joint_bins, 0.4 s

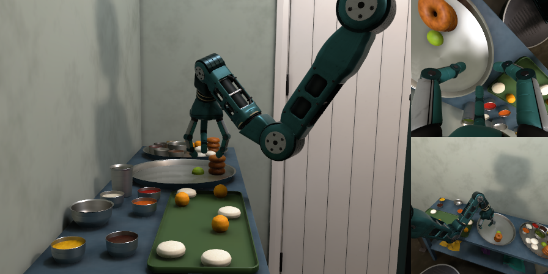R joints 26 25 113 -32 -107 -146, 433 -238 101, 0 -1 -100, -20 98 -1, 60, tips 0 -38 153, 34 19 153, -33 19 153. Torso joints 602. Base. Camera 343 953 323, 8 -99 -15, -100 -8 1

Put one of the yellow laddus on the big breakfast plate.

79 117 148 124 120 125 104 128 128 128 128 128 128 128 128 128 128 128 128 128
